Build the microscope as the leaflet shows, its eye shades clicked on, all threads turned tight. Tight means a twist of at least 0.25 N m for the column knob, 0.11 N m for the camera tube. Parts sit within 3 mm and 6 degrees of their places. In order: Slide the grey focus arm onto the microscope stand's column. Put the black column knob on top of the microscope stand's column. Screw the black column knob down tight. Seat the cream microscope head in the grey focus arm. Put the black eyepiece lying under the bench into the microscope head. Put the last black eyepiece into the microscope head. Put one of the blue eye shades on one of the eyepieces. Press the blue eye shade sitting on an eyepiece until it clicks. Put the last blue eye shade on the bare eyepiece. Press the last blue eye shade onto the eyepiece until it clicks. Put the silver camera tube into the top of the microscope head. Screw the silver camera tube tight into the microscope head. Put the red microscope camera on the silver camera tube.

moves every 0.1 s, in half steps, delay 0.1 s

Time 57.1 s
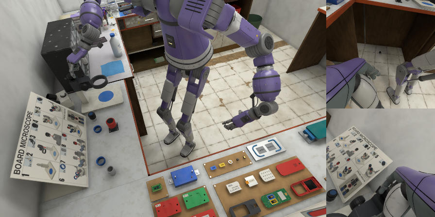C550 R376652445481596480436472429036t515509624i518578626m507543574r490540566e402582541 L584722412491577563580468550096t515512623i521394624m504394625r487393622e600625441

R458500511i498509499
R467500525i498504499
R479500534i497501499
R495498534i497498500
R505498534i497495500
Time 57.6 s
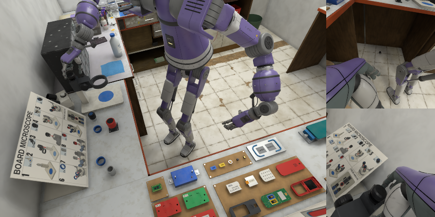C550 R368652449481596480435472429043t515509624i515591625m507543574r490540566e405582545 L584722412491577563580468550096t515512623i521394624m504394625r487393622e600625441

R499500530i499494501
R489502524i500492501
R488500512i501496500
R494500504i501499500
hold
